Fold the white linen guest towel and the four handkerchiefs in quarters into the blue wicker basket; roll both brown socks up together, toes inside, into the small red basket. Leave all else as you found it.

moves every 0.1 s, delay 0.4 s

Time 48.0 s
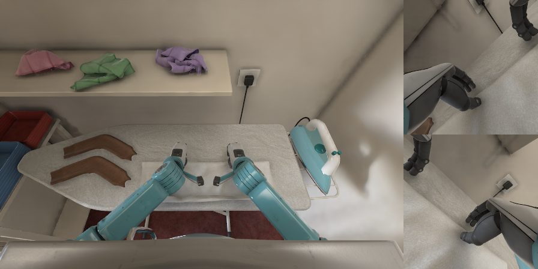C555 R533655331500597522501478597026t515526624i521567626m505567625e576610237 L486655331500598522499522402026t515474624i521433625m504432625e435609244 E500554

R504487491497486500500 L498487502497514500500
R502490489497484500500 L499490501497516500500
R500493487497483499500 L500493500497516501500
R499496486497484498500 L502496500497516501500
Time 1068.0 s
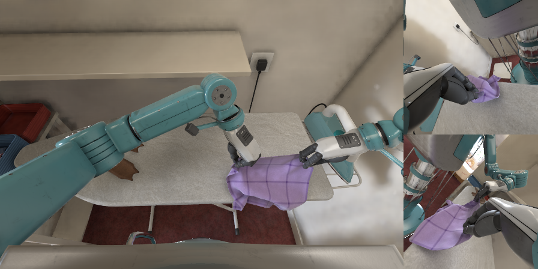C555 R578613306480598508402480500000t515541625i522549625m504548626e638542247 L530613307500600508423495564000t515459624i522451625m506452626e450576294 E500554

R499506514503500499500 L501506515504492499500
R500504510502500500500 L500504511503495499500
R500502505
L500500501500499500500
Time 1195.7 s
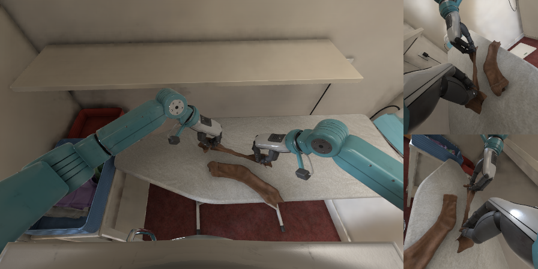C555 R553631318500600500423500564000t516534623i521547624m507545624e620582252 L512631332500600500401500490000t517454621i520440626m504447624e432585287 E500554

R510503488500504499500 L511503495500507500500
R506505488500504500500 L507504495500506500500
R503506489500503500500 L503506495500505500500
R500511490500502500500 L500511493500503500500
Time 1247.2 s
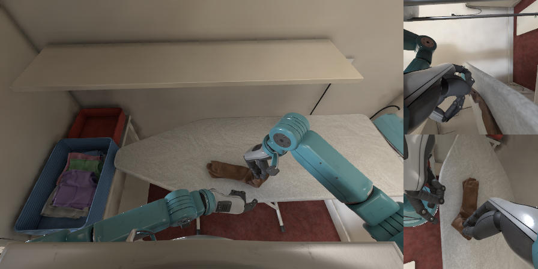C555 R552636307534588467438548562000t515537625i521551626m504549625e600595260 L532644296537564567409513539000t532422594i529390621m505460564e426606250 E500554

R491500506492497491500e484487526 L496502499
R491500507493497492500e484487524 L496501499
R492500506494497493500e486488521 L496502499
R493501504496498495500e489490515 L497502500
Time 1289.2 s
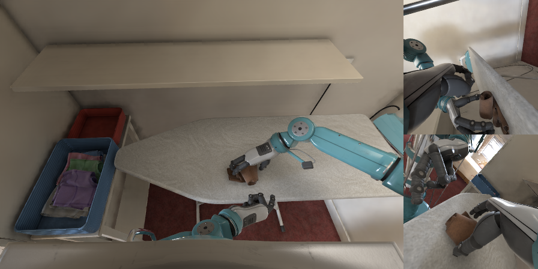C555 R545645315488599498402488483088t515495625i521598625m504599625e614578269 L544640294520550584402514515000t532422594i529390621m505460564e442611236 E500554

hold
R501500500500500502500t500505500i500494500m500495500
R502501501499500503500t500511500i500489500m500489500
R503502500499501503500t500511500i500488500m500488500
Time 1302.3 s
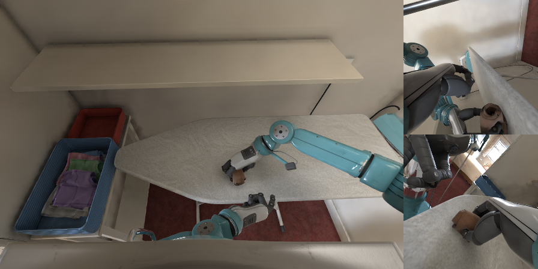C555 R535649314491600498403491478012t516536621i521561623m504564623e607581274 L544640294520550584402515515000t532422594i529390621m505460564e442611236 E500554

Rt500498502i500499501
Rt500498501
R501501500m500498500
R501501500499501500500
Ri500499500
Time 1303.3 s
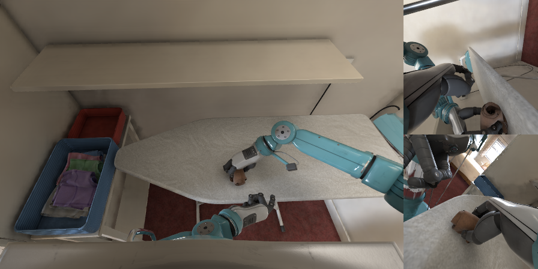C555 R535649314490599497403490479017t515530624i521562625m504563625e607581273 L544640294520550584402515515000t532422594i529390621m505460564e442611237 E500554

R501497500500501500500i500501500
R500494500500502500500
R500493500500503500500
R500491500500503500500i500499500e506493501
R500489500500503500500
R499488500500503500500
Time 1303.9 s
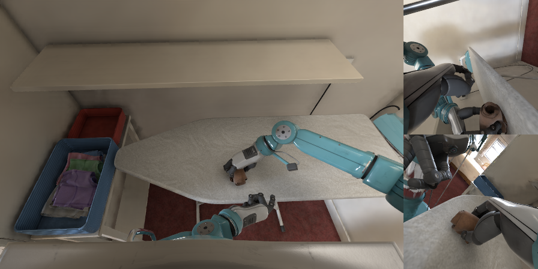C555 R535648314490599498403490480019t515529624i521563625m504563625e608581273 L544640294520550584402515515000t532422594i529390621m505460564e442610236 E500554

R500489500500503500500
R500490500500503500500
R500492500
R500494500500502500500
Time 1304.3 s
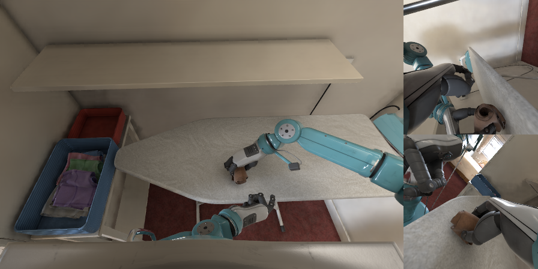C555 R535644314490600498402490484019t515529624i521563625m504563625e610579273 L544640294520550584402515515000t532422594i529390621m505460564e442611236 E500554

R500496500
R500498500
hold
hold
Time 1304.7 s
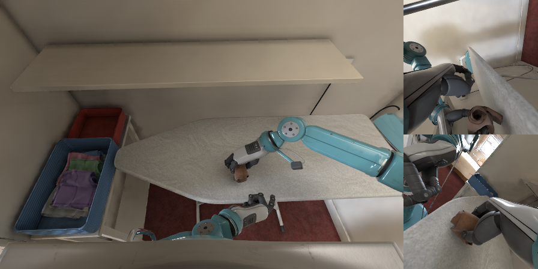C555 R535640314490600499401490488019t515529624i521563625m504563625e612577272 L544640294520550584402515515000t532422594i529390621m505460564e442611236 E500554

R501498502500502501500 L498498501499500499500
R502496503500505501500i500501500m500501500 L495495502499499497500
R503495504501507501500 L491492504498498496500
R505493506501509502500 L489490505497498495500
R506491508500511502500 L486488506496497493500
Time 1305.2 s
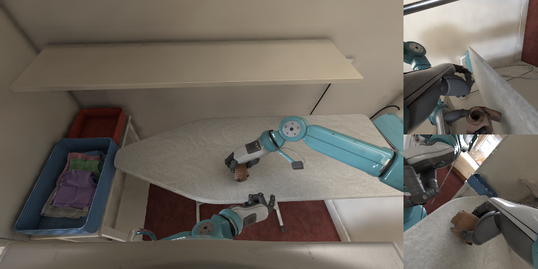C555 R535639314490600499401490489019t515529624i521563625m504563625e613576272 L544640294520550584402515515000t532422594i529390621m505460564e442611236 E500554

R507491509500513502500t500501501 L485487506496496492500
R507491509500514503500 L484488506496497492500
R507491509501514503500t500502500 L484488507496497492500
R507493509501514503500t500502500 L484489508496496492500
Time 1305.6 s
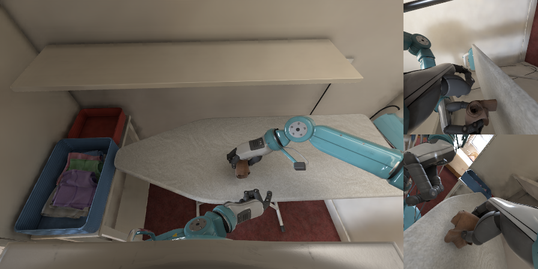C555 R537636316488599501401488501020t515529624i521564625m504564625e615575270 L539636295521552583403522511000t532422594i529390621m505460564e438610237 E500554

R507494509501513503500 L485490507496496492500
R506495509501513503500 L485492507496496492500
R506496509500514502500 L484493508496497492500
R507498509501514502500 L484495508496497491500
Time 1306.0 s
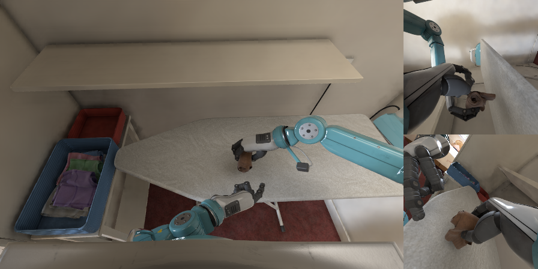C555 R540632320484599504404484522019t515529625i521564626m504564625e619573267 L533631298524555580406534504000t532422594i529390621m505460564e432610235 E500554

R507499509502513502500 L484496508496496491500
R507499508503513502500t500501499 L485496508496495491500
R506498508503514502500 L485496508495496491500
R506499508503514502500 L484497508495496491500
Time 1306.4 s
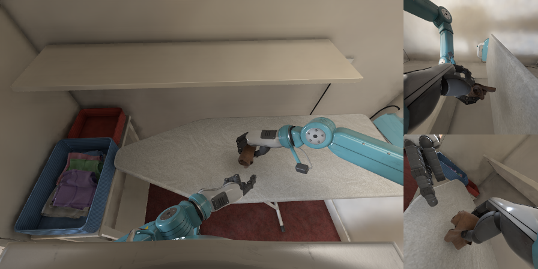C555 R543630325482598508411480541019t515530625i521564626m504564625e622572263 L526627301527557578411546497000t532422594i529390621m505460564e427609232 E500554

R506499509502513502500 L484497509495496491500
R506499508502513502500i499499499 L485497509495496491500
R506500508503514501500 L485496509496496491500
R506500509503514501500 L484497509496496490500
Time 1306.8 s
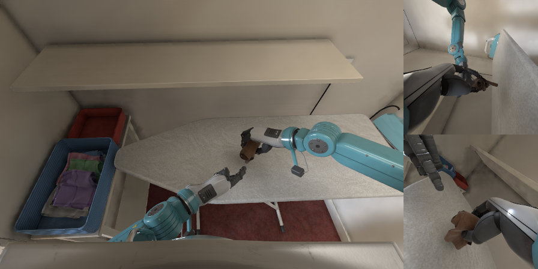C555 R545630328481597515420476555019t515530624i521564626m504564625e624572260 L520626304529558576418556489000t532422594i529390621m505460564e424608228 E500554

R506499509502514502500i500499500 L484498509495496491500
R506499509503513502500 L484498509495496491500
R506500508503513501500i501499501 L484498509495495491500
R506500508503514501500 L485498509495495491500
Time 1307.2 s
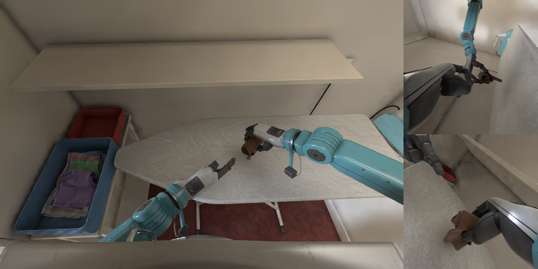C555 R548629332483596523435472571019t515530624i520563625m504564625e623577255 L512624308534559573428567479000t532422594i529390621m505460564e423607224 E500554

R506500508502514502500 L485498510495496491500
R506500509502514502500 L484499510496496491500
R505500509503514501500e484517492 L484499510496496491500
R505500508503513501500t501501500i500500499e483516493 L485499510495496490500
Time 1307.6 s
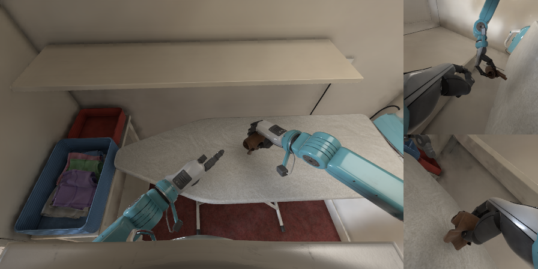C555 R551629336486594530452467581019t515530624i521563625m504564625e619584250 L506623312538560571440574469000t532422594i529390621m505460564e422607221 E500554

R506499508503513501500 L485499510495496491500
R505500507502512501500 L486500509496496492500
R504501506502511501500 L488500508497497493500
R503501505502508501500 L491500506497498495500
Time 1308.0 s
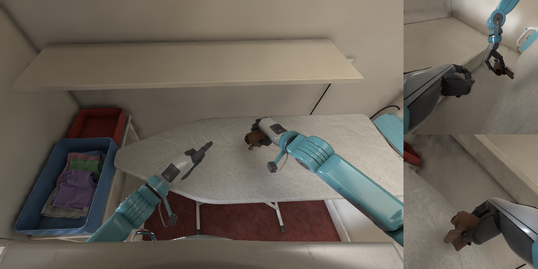C555 R554629340490593536470463588019t515530624i521563626m504564625e612592245 L499622317542559569453579461000t532422594i529390621m505460564e421606220 E500554

R502500504501506500500i499500500 L494500504498498496500
R501500502500503500500 L497500502
hold
hold
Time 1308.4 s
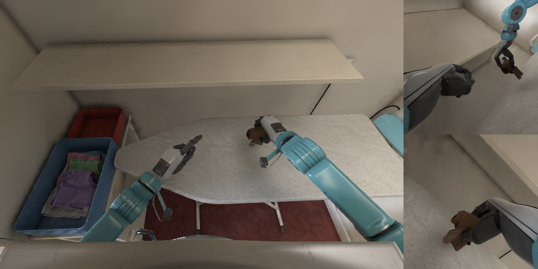C555 R556629344494592540486460591019t515530624i521563625m504564625e604598242 L494622320546558567464581454000t532422594i529390621m505460564e421606220 E500554

hold
hold
Ri500500501
R500499500
Rt500501500e503505502 L500499500e497505501
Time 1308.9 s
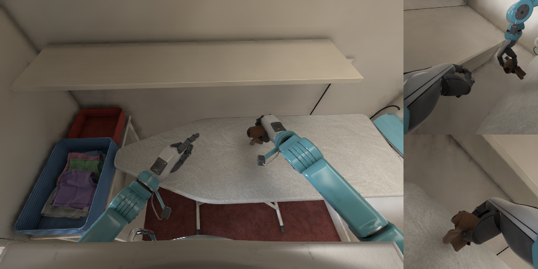C555 R557629344496591540490460591019t515530624i521564625m504564625e602600242 L492622321547558567467582452000t532422594i529390621m505460564e421606219 E500554

Ri501499500e504508503 Le496509502
Re504510503 Le495511502
Re504511504 Le495512502
R500499500i500499499e504513505 Le494514503
Rt500501500e505514506 Le494515504
R500499500e505515507 Le494517505
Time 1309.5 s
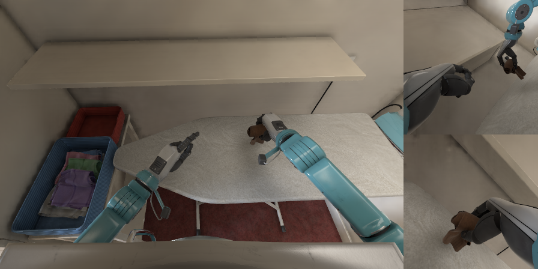C555 R557626344496591540490460591019t515530624i521564626m504564625e603599242 L492619320546558567467582452000t532422594i529390621m505460564e420605219 E500554

Re505516508 Le494518505
Re505517508 Le494519506
Re504517509 Le494519507
Re504517510 Le495519507
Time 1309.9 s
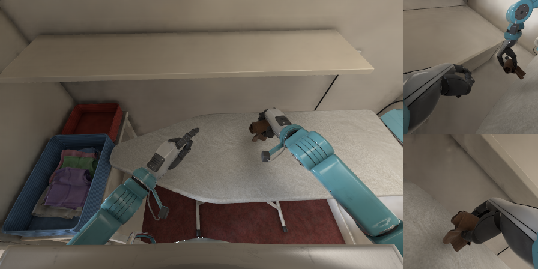C555 R557619342496591540490459591019t515530624i521563625m504564625e604597243 L492612319546558567467582452000t532422594i529390621m505460564e418604219 E500554

Re504517510 Le495519508
Rm501500500e503517511 Le495519509
Re503517511 Le496520509
Re503517512 Le497520509
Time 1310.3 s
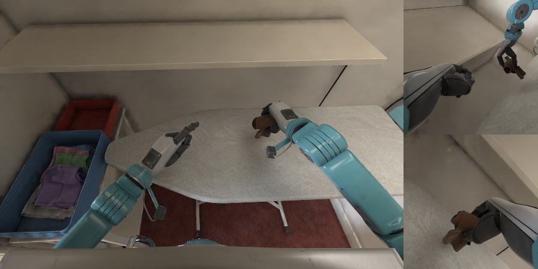C555 R557609340496591540490459591019t515530625i521564625m504564625e606595244 L492603317546558567467582452000t532422594i529390621m505460564e415603219 E500554

R500500500e503516512 Le497519510
Rm499500500e502514511 Le498517509
R500501500e501512509 Le499514508
Ri499500500e501509508 L500501500e499512507
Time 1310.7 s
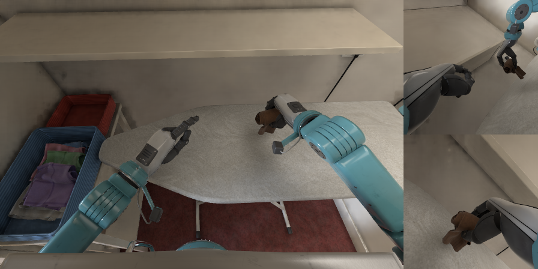C555 R557600337496591540490459591019t515530625i521564625m505564625e608594246 L492594314546558567467582452000t532422594i529390621m505460564e413602220 E500554

L500501500e499509505
Le500506504
R500501500
hold
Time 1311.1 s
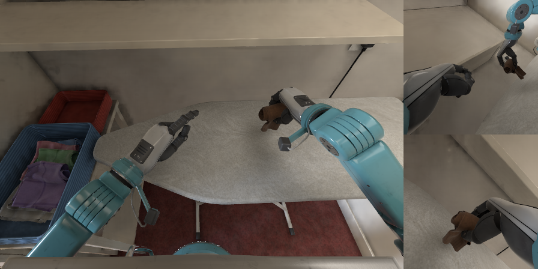C555 R557593335496591540490459591019t515530625i521564625m504564625e609593248 L492587312546558567467582453000t532422594i529390621m505460564e412603221 E500554

hold
Ri501499500
hold
hold
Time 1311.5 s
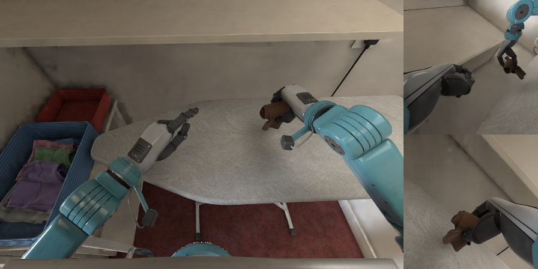C555 R557591334496591540490459591019t515530625i520564625m504564625e609593250 L492584311546558567467582453000t532422594i529390621m505460564e412603222 E500554

hold
Rt501508498i500495499m500498499
Rt501516495i499490497m501495498
Rt502522492i499487495m501493497
Rt502517494i499489496m500494498
Ri499490497
Rt502514495i499491497m500496499
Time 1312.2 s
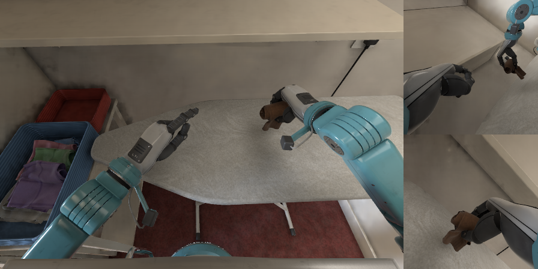C555 R557591334496591540490459591017t515531624i521563625m504564625e609593250 L492585311546558567467582453000t532422594i529390621m505460564e412603222 E500554

Rt502513496
Rt502511496i500492497
Rt501510497i500493498m500497499
Rt501508498i500494499e506496503
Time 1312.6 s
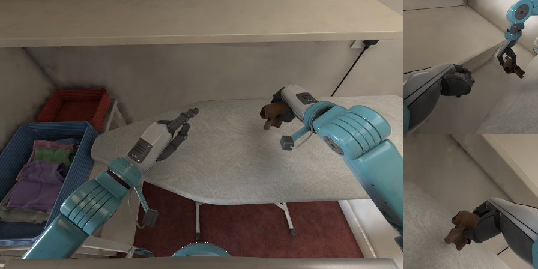C555 R557591334496591540490459591009t515537623i521560625m504561624e609593250 L492585311546558567467582453000t532422594i529390621m505460564e412603222 E500554

Rt501507499i500495499m500498500e516486506
Rt501506499e522477508
Rt501505499i500496499e522474508
R500500500t501504499e519475508
Rt500502500i500498500m500498500e512483506
Rm500499500
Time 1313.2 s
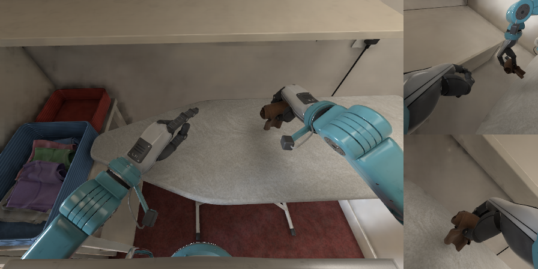C555 R557591334496591540490459591010t515536624i521560625m504561625e612590251 L492584311546558567467582452000t532422594i529390621m505460564e412603222 E500554

Rt500502500
hold
Rm500498499
hold
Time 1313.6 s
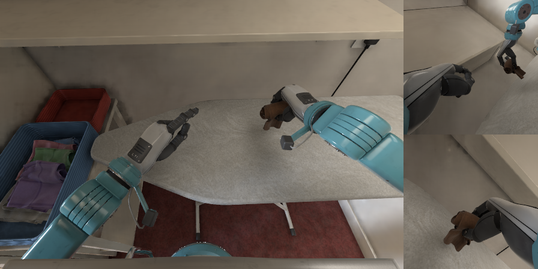C555 R557591334496591540490459591012t515534625i521561626m504561625e620580254 L492584311546558567467582453000t532422594i529390621m505460564e412603222 E500554

Rm500498500
B500500501
B500501502
B500501503
B500501504
B501501505
B501501505
B501502506
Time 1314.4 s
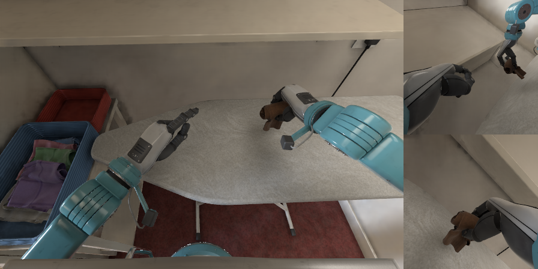C555 R557591334496591540490459591012t515533625i521561626m504561626e620580254 L492584311546558567467582453000t532422594i529390621m505460564e412603222 E500554

B500502508
B500502509
B501502510
B501503511
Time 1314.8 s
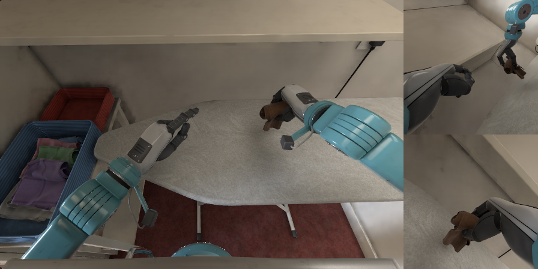C555 R557591334496591540490459591012t515533625i521561626m504561626e620580254 L492584311547558567467582453000t532422594i529390621m505460564e412603222 E500554

B501503512
B501503513
L500500500 B501503514
B501504515
